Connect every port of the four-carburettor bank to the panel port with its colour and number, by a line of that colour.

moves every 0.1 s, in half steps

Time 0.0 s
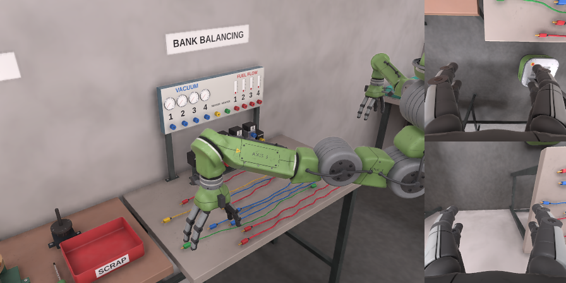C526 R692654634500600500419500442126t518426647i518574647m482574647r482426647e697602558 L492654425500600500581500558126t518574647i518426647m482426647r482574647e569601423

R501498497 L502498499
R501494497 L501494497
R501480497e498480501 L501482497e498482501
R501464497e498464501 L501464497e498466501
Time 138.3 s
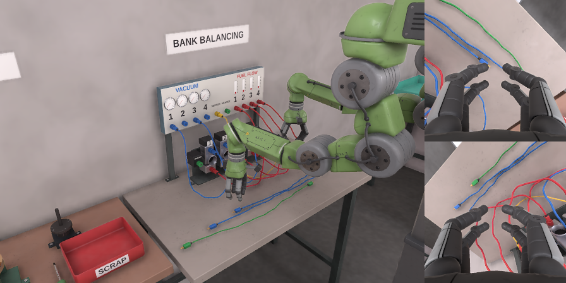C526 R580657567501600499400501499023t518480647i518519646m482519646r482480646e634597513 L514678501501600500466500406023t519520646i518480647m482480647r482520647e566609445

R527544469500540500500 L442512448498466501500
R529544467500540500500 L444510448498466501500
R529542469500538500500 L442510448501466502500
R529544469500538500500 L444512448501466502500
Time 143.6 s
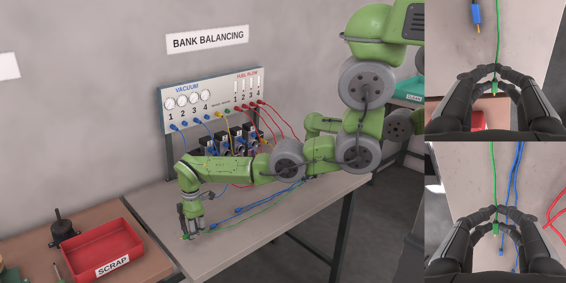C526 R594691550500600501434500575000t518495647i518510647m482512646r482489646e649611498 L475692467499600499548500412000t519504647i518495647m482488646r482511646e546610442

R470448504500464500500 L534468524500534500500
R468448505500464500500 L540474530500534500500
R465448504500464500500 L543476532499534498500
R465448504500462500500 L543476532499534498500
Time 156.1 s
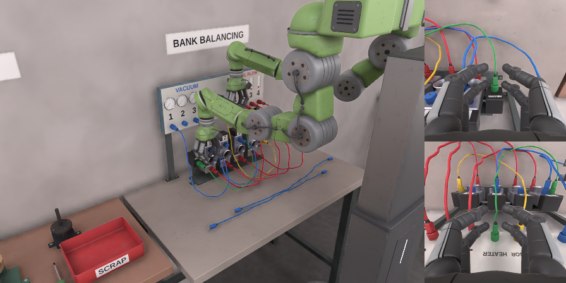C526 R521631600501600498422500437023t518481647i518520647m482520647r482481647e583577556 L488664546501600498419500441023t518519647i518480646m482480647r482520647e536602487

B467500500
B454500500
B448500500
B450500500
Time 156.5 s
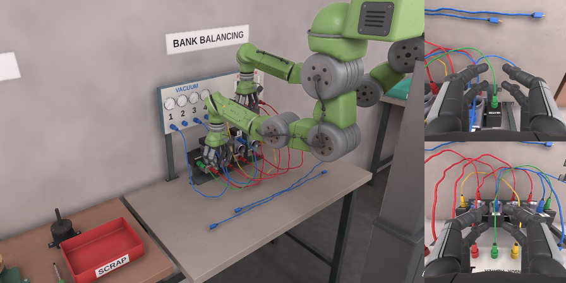C526 R530631586501600498422500437023t518481647i518520647m482520647r482481647e594577542 L498664533501600498419500441023t518519647i518480646m482480647r482520647e547602472

B459500500
B476500500
hold
hold
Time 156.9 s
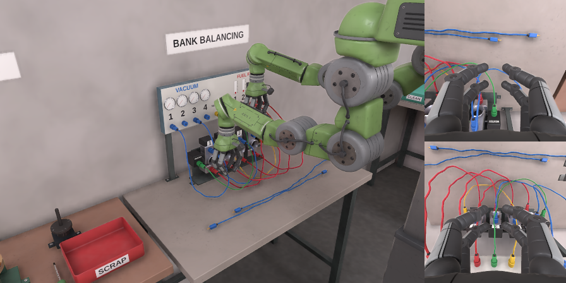C526 R539629574501600499422500437023t518481647i518520647m482520647r482481647e600577533 L506663521500600499419500441023t518519647i518480646m482480647r482520647e553602464

hold
hold
hold
hold
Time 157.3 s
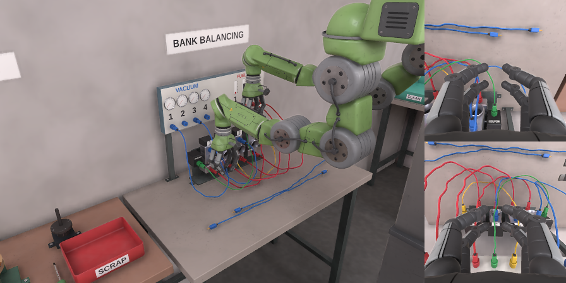C526 R537631577501600498422500437023t518481647i518520647m482520647r482481647e600577534 L504664524501600498419500441023t518519647i518480646m482480647r482520647e553602464

hold
hold
hold
hold
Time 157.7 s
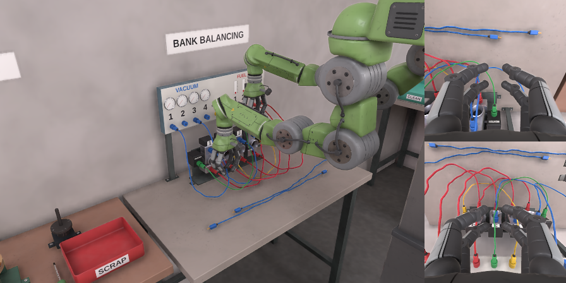C526 R537631577501600498422500437023t518481647i518520647m482520647r482481647e600577534 L504664523501600498419500441023t518519647i518480646m482480647r482520647e553602464

R509500490 L501502496
R525498474 L502502487500498500500
R543508466500508500500 L502508476501492502500
R559520469500518500500 L501512472501484502500
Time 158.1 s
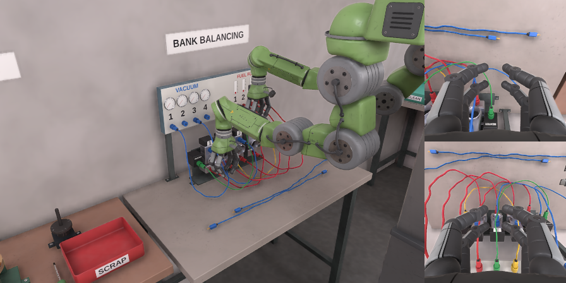C526 R543632572501600498420500440023t518481647i518520647m482520647r482481647e604580530 L504666521501600499422500438023t518519647i518480646m482480647r482520647e553602463

R567534481500528500500 L496516472500474500500
R566540494500534500500 L493518475500468500500
R564546501499536498500 L493520475500466500500
R566546502499538498500 L495518474501466502500
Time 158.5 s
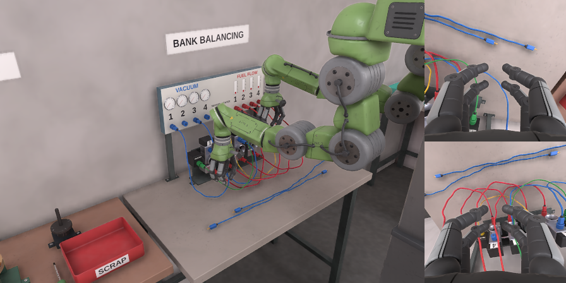C526 R556641571501600498408500461023t518481647i518520647m482520647r482481647e615588525 L502670515501600499438500422023t518519647i518480646m482480647r482520647e554604459

R566546502500538500500 L495516472501466502500
R568544500500536500500 L496516470500466500500
R566544500500536500500 L498516471500466500500
R566546502501536497500 L496518472501466502500
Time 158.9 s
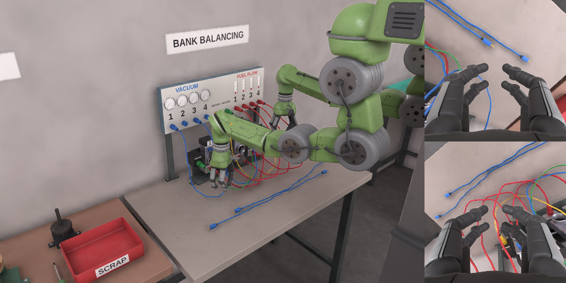C526 R570651571500600499401500488023t518481647i518520647m482520647r482481647e626594521 L501674509501600499460500408023t518519647i518480646m482480647r482520647e555605456

R565546505501536497500 L495518472501466502500
R564546507500536500500 L495518472500466500500
R563546505500536500500 L495518472498466501500
R565548505500536500500 L497518473498466501500
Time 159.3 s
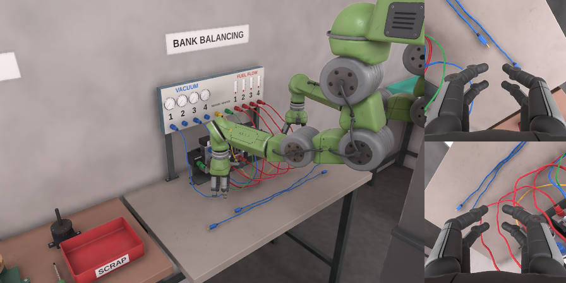C526 R584661573500600499401500515023t518481647i518520647m482520647r482481647e635599517 L500678504501600499484499401023t518519647i518480646m482480647r482520647e556606453

R565546503502536499500 L495516474501466502500
R565546505502536499500 L495516472501466502500
R565546505502536499500 L495518472500466500500
R565548505500538500500 L496520472500466500500
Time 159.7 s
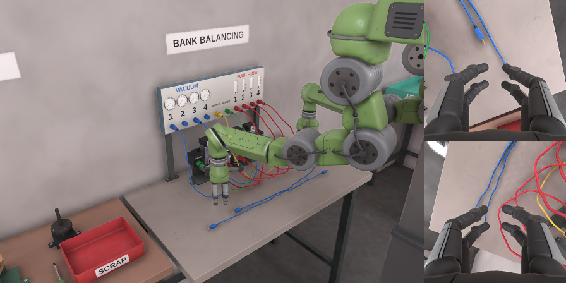C526 R597671574500600499409500540023t518481647i518520647m482520647r482481647e642603512 L498682498501600499509499400023t518519647i518480646m482480647r482520647e557607451

R563548504500538500500 L496520472501466502500
R563548504502536499500 L495518472501466502500
R563548505502536499500 L493520475500466500500
R561548504502536499500 L496522476500466500500
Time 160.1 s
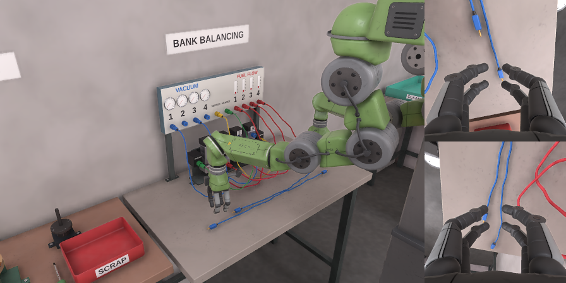C526 R610681575500600499423500564023t518481647i518520647m482520647r482481647e647607509 L497686493501600500534500406023t518519647i518480646m482480647r482520647e558608449

R554548504502536499500 L497524484501466502500
R543546502500534500500 L499526492501468502500
R526536502500528500500 L501520496500474500500
R509526501502522499500 L500510500500480500500
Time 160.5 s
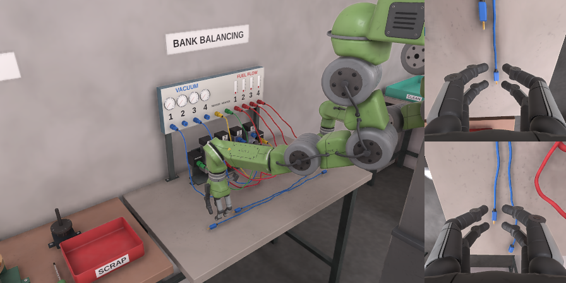C526 R618690576500600499439500580023t518481647i518520647m482520647r482481647e649610508 L496691491500600500553500415023t518519647i518480646m482480647r482520647e558609448

R502512499502512499500 L500504500
R501504497 L502500499500496500500
Re501532497
hold
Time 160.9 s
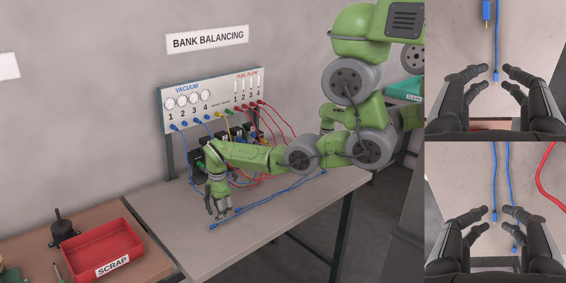C526 R618692576500600500442500582023t518481647i518520647m482520647r482481647e649611508 L496691491501600500556500417023t518519647i518480646m482480647r482520647e557609449

hold
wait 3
R499500498 L499500498
Re500524500
R499500498 L499500498
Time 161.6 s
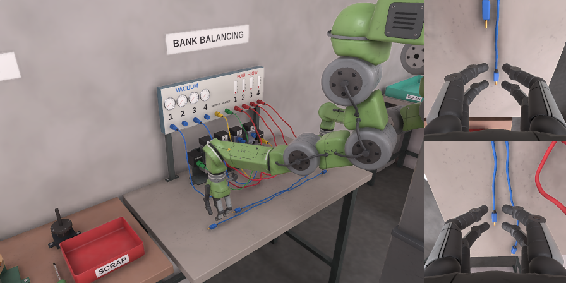C526 R617692575500600500442500581023t518481647i518520647m482520647r482481647e649612507 L496692491500600500556500417023t518519647i518480646m482480647r482520647e557609449

hold
Re499510503
hold
R501504497 L501504497
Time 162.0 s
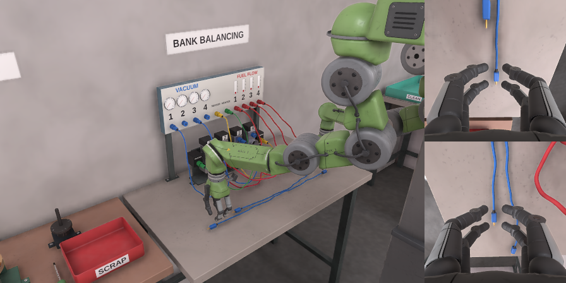C526 R617692576500600500442500581023t518481647i518520647m482520647r482481647e649613507 L496692491500600500556500417023t518519647i518480646m482480647r482520647e557609449

R501514497500502500500 L503514497
R501528497 L502528495501498502500
R501540497 L501540496
R501540497502502499500t500505500i500495500m500494500r500505500 L501540497t500495500i500505500m500506500r500495500
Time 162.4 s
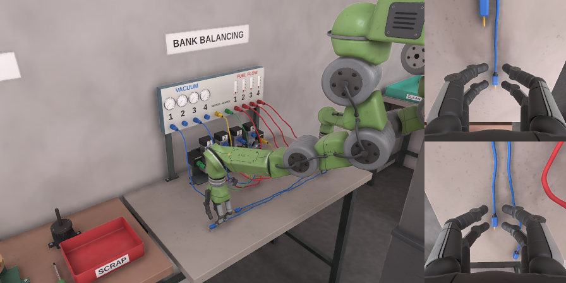C526 R617697575500600500443500582023t518481647i518520647m482520647r482481647e649615508 L496697491500600500557500418023t518519647i518480646m482480647r482520647e557611449

R501530497 L502530499
R502516499t500505500i500495500r500505500 L501516497t500495500m500506499r500495500
Rt500505500i500495500m500494500r500505500 Lt500495500i500505500m500506499r500494500
Rt500505500i500495500m500494500r500505500 L502500499t500495500i500505500m500506500r500495500
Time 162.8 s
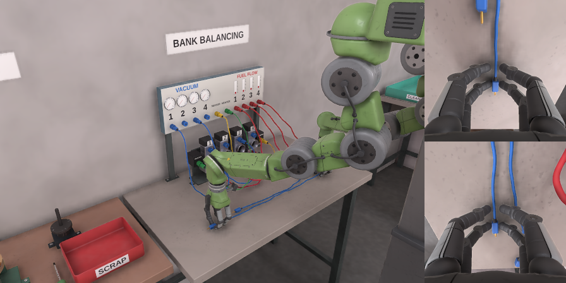C526 R617702575500600500443500582012t518487647i518515647m482514647r482485647e649616508 L496702490500600500557500418012t518514647i518485646m482486647r482515647e556613449

Rt500505500i500495500m500494500r500501500 Lt500495500m500505500r500494500
Rt500505500i500495500m500499499 Lt500495500i500505500m500499500r500500499
Rt500505500i500495500 Lt500495500i500505500m500499499
Rt500505500i500495500 Lt500495500i500505500r500500499
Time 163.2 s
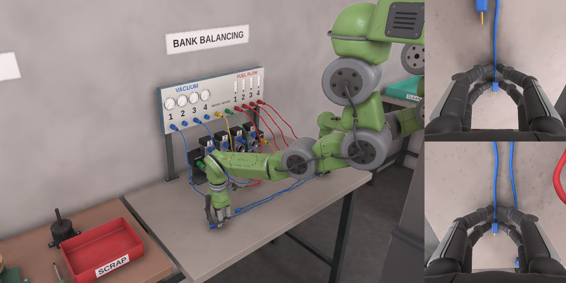C526 R617702575500600501443500582002t518492647i518510647m482513647r482485647e649616508 L496702491500600500557500418002t518508647i518490647m482486647r482514647e556613449

Rt500506499i500494499 Lt500494500i500506500
Rt500507499i500493499 Lt500493499i500507499
Rt500507497i500491496m500492497r500508497 Lt500496499i500505499
Rt500518490i500475487m500477489r500523489 Lt500486493i500519491m500516494r500484494
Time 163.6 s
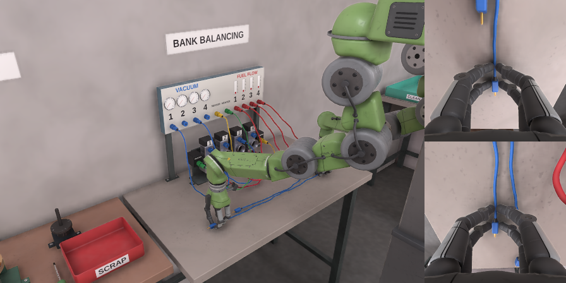C526 R617701575500600501443500582001t518493648i518510648m482513647r482486647e649616508 L496701491500600500557500418001t518507649i518490648m482486647r482514647e556613449

Rt500528483i500462475m500464479r500536479 Lt500476486i500532480m500530484r500470484
Rt500531480i500458470m500461474r500539475 Lt500469479i500542470m500539475r500461475
Ri500459471m500461475
L501500497t500470480m500537476
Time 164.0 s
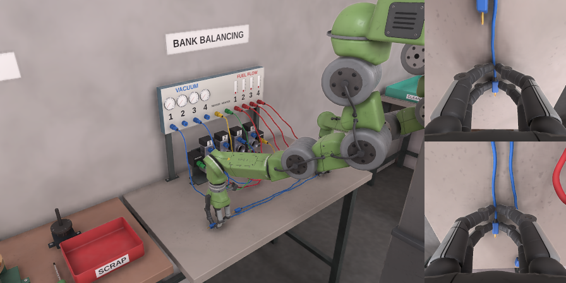C526 R617701575500600500443500582000t518493648i518509648m482512646r482489646e649616508 L496702491500600500557500418000t518506648i518491648m482489646r482512646e556613449

R501492497r500537476 L501494497
R502478499 L501482497
R497458499500494500500 L502466499501506502500
R494440494500486500500 L502450499501514502500
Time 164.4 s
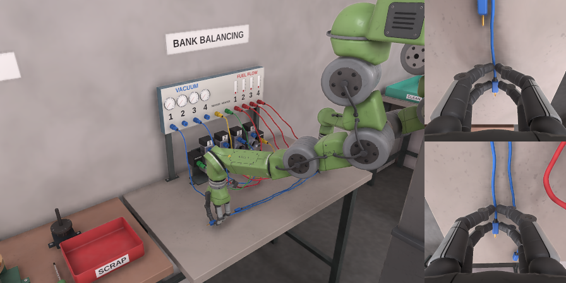C526 R617696575500600500441500581000t518493648i518509648m482512646r482489646e649615507 L496697491499600500554501416000t518506648i518491648m482489646r482512646e557612449

R479440482500476500500 L503444503500522500500
R458452470500468500500 L503444514500530500500
R445462464500464500500 L503446522498534501500
R440466462500464500500 L504448528497536499500
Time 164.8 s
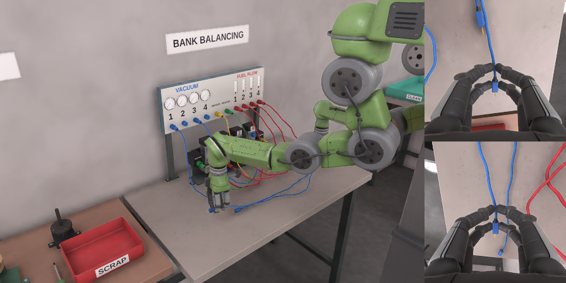C526 R609687570500600501426499567000t518493648i518509648m482512646r482489646e649612504 L497687493499600500538501407000t518506648i518491648m482489646r482512646e559608449

R439468460500464500500 L505450532499536498500
R439470460497464499500 L505450532500534500500
R441470459498464501500 L506448530500534500500
R441470459498464501500 L506448530500534500500
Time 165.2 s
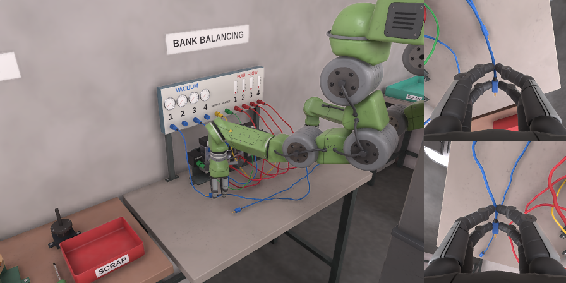C526 R595679561501600501410500543000t518493648i518509648m482512646r482489646e647610504 L498675501499600500509500400000t518506648i518491648m482489646r482512646e557605451

R441470459498464501500 L504450530499536498500
R441470459498462501500 L505450532499536498500
R441470459498462501500 L505450532500534500500
R439468460498464501500 L507450532500534500500
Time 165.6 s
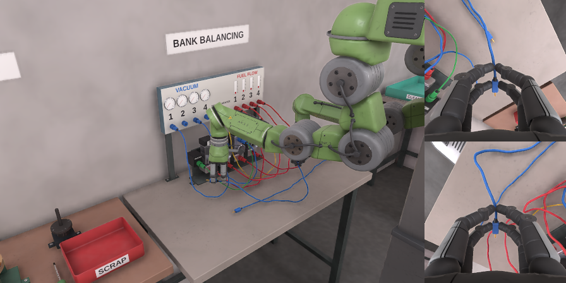C526 R583674553501600501402501520000t518493648i518509648m482512646r482489646e643608504 L498666507499600500487500401000t518506648i518491648m482489646r482512646e556601455

R441470459498464501500 L506450530500534500500
R441470459500464500500 L504448530500534500500
R441470459500464500500 L505450532499536498500
R439470460499464503500 L507450532499536498500
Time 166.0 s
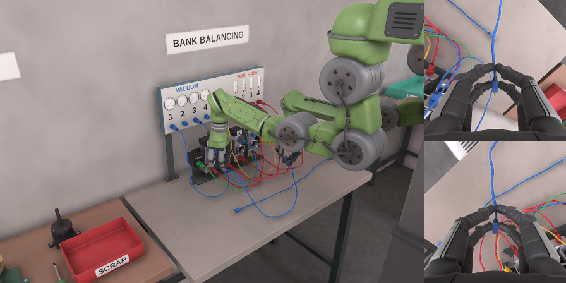C526 R569667544501600501401501490000t518493648i518509648m482512646r482489646e636605505 L499654515499600500459500409000t518506648i518491648m482489646r482511646e554597459

R439470460498464501500 L505450532500534500500
R439470460498464501500 L505450532500534500500
R439470460498464501500 L506450534500534500500
R440470462500464500500 L505450532500534500500
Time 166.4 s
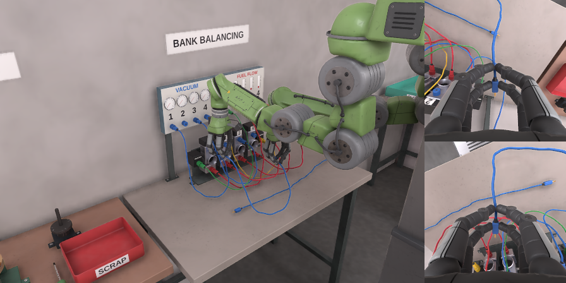C526 R557662537501600500406501467000t518493648i518509648m482512646r482489646e627602506 L500645521499600500440499420000t518506648i518491648m482489646r482511646e551592464

R441470465500464500500 L503454533500536500500
R445472470499464503500 L499460532499536498500
R456480484499468503500 L497470529500530500500
R472490499500474500500 L497484520500522500500
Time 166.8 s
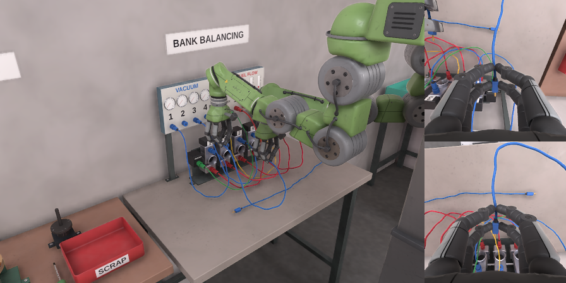C526 R545656531500600500417501444000t518494647i518509648m482512646r482489646e618599507 L499637528500600500422499438000t518506648i518491648m482489646r482511646e548588469

R489496504500484500500 L497494510500514500500
R499496503
L502498499
Re499512503 Le499514503
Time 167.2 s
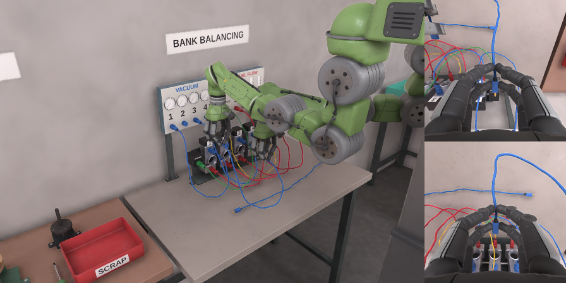C526 R543656532501600500421501438000t518494647i518509648m482512646r482489646e616598507 L498636529500600500418500443000t518506648i518491648m482489646r482511646e547587471

hold
hold
hold
hold
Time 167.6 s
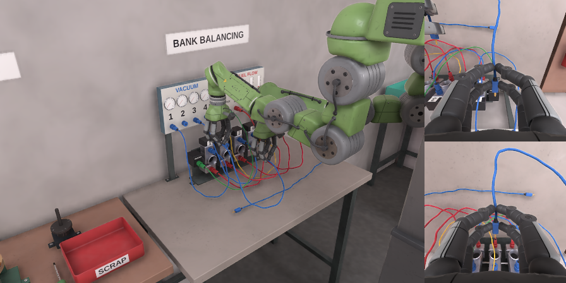C526 R543656532501600500421501438000t518494647i518509648m482512646r482489646e616600507 L498636529500600500418500443000t518506648i518491648m482489646r482511646e547588471

L504498499
R504500499 L506498498
hold
hold
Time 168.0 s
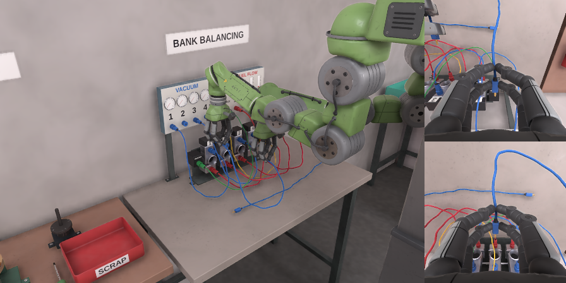C526 R543656532501600500421501438000t518494647i518509648m482512646r482489646e616600507 L499636529500600500418500443000t518506648i518491648m482489646r482511646e547588471

hold
hold
hold
B504500500
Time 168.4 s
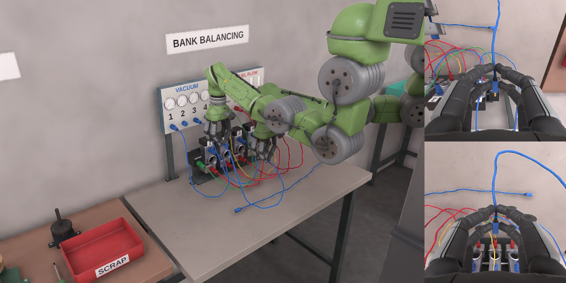C526 R543656532501600500421501438000t518494647i518509648m482512646r482489646e616600507 L499636529500600500418500443000t518506648i518491648m482489646r482511646e547588471

B514500500
B526500500
B536500500
R495504510 B543500500
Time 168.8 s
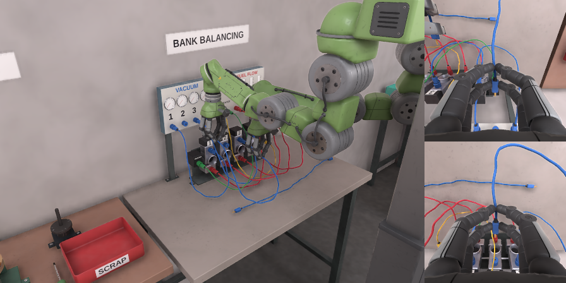C526 R537656540500600501421501438000t518494647i518509648m482512646r482489646e610600515 L492636538499600500418500443000t518506648i518491648m482489646r482511646e542588478

B545500500
B541500500
B532500500
B521500500
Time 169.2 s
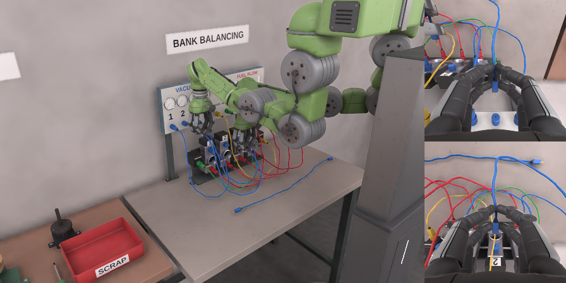C526 R526657556501600500421501438000t518494647i518509648m482512646r482489646e600600529 L481637553500600499418500443000t518506648i518491648m482489646r482511646e532588492

B509500500
hold
hold
hold
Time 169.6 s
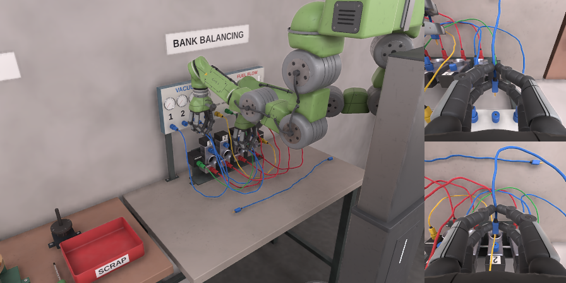C526 R527656554500600501421501438000t518494647i518509648m482512646r482489646e600600530 L482636552499600500418500443000t518506648i518491648m482489646r482511646e531588493

hold
hold
hold
hold
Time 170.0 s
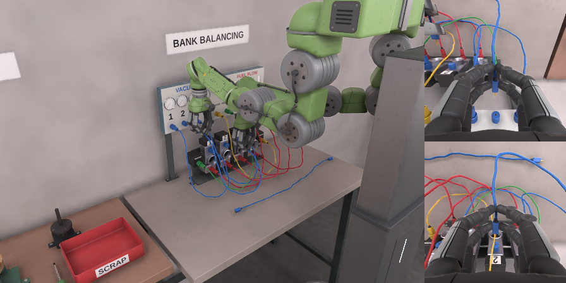C526 R526656556501600500421501438000t518494647i518509648m482512646r482489646e599600531 L481637553500600499418500443000t518506648i518491648m482489646r482511646e530588494

hold
hold
hold
hold
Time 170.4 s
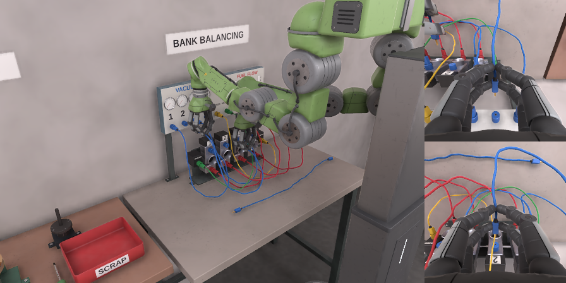C526 R526656555500600500421501438000t518494647i518509648m482512646r482489646e599600531 L482636552500600500418500443000t518506648i518491648m482489646r482511646e530588494

R498506507 L496500508
R493514511 L491498512
R489524517 L486496520
R486532522 L481496526
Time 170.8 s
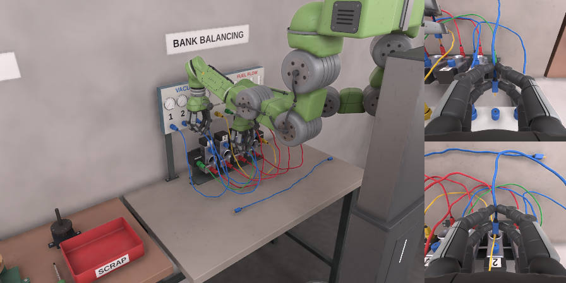C526 R524660558501600500421501438000t518494647i518509648m482512646r482489646e597601532 L479636556500600500418500443000t518506648i518491648m482489646r482511646e528587496

R484530527 L480496528
R482522527501500502500 L481498526
R486512522 L488496519
R492504513 L495498510
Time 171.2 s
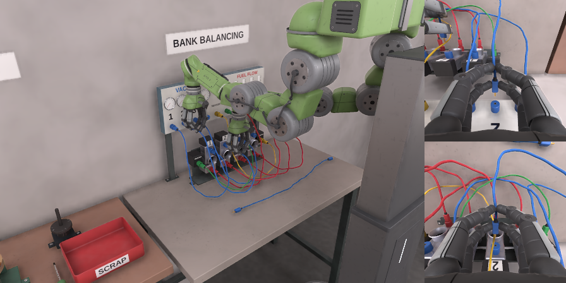C526 R520665563501600500421500438000t518494647i518509648m482512646r482489646e593601535 L475636561500600499418500443000t518506648i518491648m482489646r482511646e524585502

R498498505501500502500
L504496499
R504496499
hold
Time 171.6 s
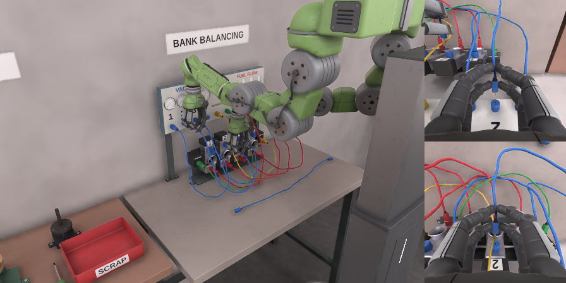C526 R520664563500600500421500438000t518494647i518509648m482512646r482489646e592601535 L475636561500600500418500443000t518506648i518491648m482489646r482511646e524585502

hold
hold
L502498499
hold
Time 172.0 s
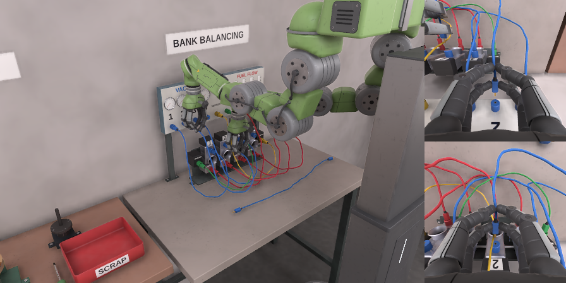C526 R520664564500600500421500438000t518494647i518509648m482512646r482489646e592601535 L475636561500600500418500443000t518506648i518491648m482489646r482511646e524585502

R502498499
hold
hold
hold
hold
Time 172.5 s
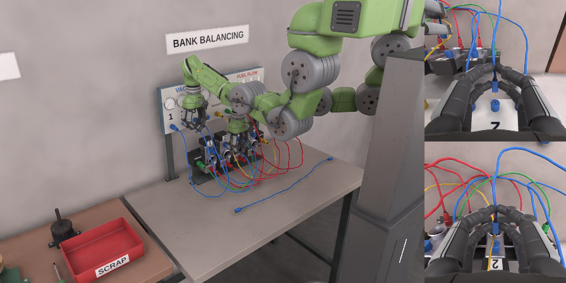C526 R520664564500600500421500438000t518494647i518509648m482512646r482489646e592601535 L475636561500600500418500443000t518506648i518491648m482489646r482511646e524585502

hold
hold
R497500510500498500500 L496500508502500499500
R490502518 L487500517
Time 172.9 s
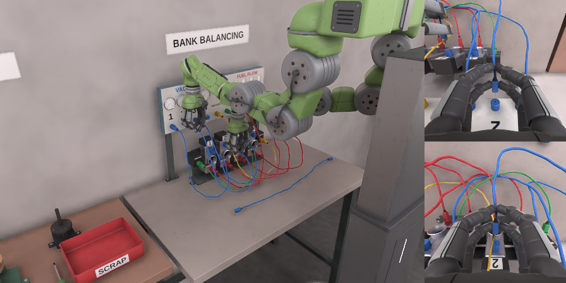C526 R519664564500600500422500438000t518494647i518509648m482512646r482489646e592601536 L475636562500600500418500443000t518506648i518491648m482489646r482511646e523585502

R486502522 L485500522
R488502519 L486500522
R490498518 L490498518
R493496515 L492496513
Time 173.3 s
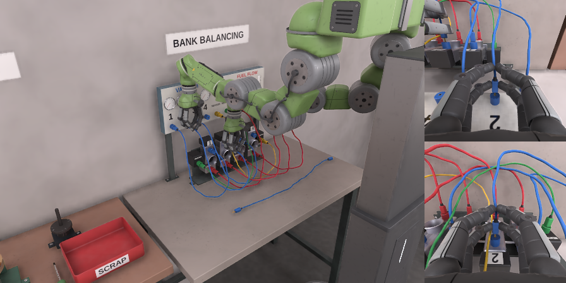C526 R516665569500600500422500438000t518494647i518509648m482512646r482489646e588599539 L471637566501600500418500443000t518506648i518491648m482489646r482511646e520583507

R497496510 L498494507
hold
hold
hold
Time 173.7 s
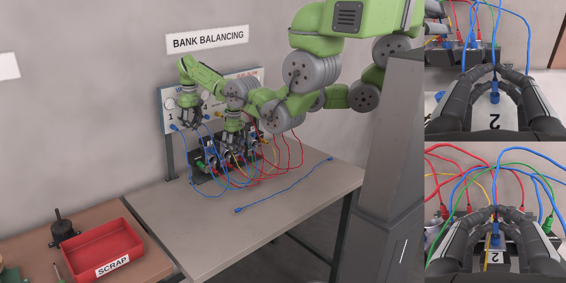C526 R516665569500600500422500437000t518494647i518509648m482512646r482489646e587599539 L471636567500600500418500443000t518506648i518491648m482489646r482511646e519582508

L499498504
hold
hold
hold
